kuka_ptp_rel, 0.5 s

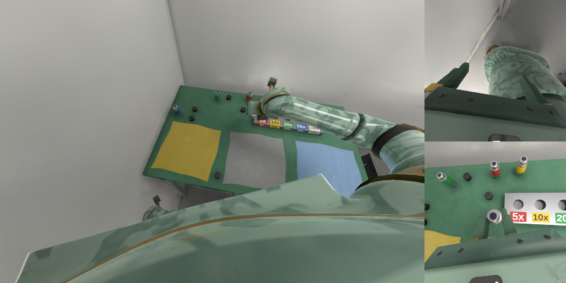R joints 36 55 -52 119 50 -90 -86, 492 -298 868, 57 -11 -82, -20 -98 0, 27. L joints -21 1 -12 91 15 -74 35, 178 182 560, 0 1 -100, 0 -100 -1, 110. Torso joints 334. Base. Camera 130 -16 1351, 46 -12 -88, -24 -97 0

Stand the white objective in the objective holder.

R: PTP_REL {A1 -6.94, A2 15.40, A3 3.68, A4 0.41, A5 -0.50, A6 10.73, A7 5.18}
R: GRIP(19.2)
